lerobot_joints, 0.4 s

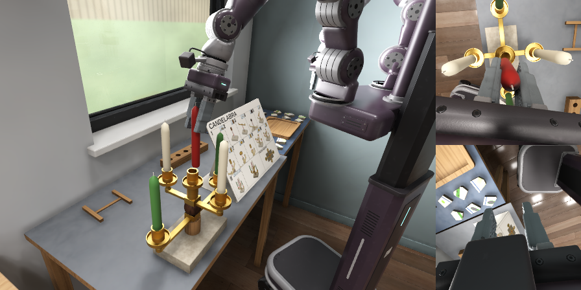R joints -14 -6 37 117 0 32 94, 320 -122 321, 0 -1 -100, -98 -18 0, 40. L joints 83 20 17 96 -12 28 -153, 100 657 358, -5 33 -94, 98 17 1, 23. Torso joints 816. Base. Camera -378 936 582, 73 -52 -44, -57 -82 5
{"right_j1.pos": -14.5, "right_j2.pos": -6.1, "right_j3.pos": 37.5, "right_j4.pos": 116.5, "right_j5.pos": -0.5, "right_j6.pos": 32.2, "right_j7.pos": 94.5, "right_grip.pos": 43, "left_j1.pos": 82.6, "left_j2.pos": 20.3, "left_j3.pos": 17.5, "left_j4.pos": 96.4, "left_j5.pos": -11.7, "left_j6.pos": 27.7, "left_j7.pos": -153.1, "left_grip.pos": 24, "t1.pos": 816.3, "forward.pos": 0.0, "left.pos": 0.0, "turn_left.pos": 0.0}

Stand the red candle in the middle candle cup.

{"right_j1.pos": -14.5, "right_j2.pos": -6.1, "right_j3.pos": 37.5, "right_j4.pos": 116.5, "right_j5.pos": -0.5, "right_j6.pos": 32.2, "right_j7.pos": 94.4, "right_grip.pos": 43, "left_j1.pos": 82.9, "left_j2.pos": 22.7, "left_j3.pos": 18.8, "left_j4.pos": 95.3, "left_j5.pos": -13.0, "left_j6.pos": 24.3, "left_j7.pos": -151.9, "left_grip.pos": 0, "t1.pos": 816.3, "forward.pos": 0.0, "left.pos": -0.1, "turn_left.pos": 0.0}
